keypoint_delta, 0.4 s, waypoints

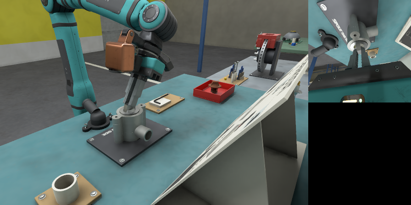R -64 213 470, -34 86 -39, 75 0 -66, 11. Camera 1165, 0 42 91, 100 0 0

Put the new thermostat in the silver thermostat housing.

R501503499508500493491500508
